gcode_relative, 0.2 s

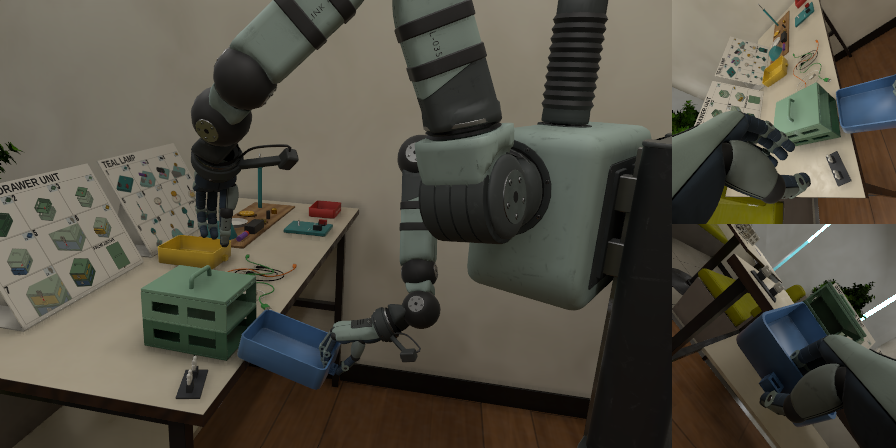R 383 86 787, 33 21 -92, 73 57 39, 10, tips 13 25 105, 18 49 106, 3 47 105, -10 44 102. L 404 318 1092, -1 0 -100, -88 47 1, 26, tips 12 -20 104, 18 -59 105, 4 -59 105, -11 -59 102. Base. Camera -197 769 1323, 63 -73 -27, -75 -66 4

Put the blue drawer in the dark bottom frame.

T1 G91 G1 X4.3 Y1.5 Z0.5 A-0.1 B0.1 C0.0 S0.0
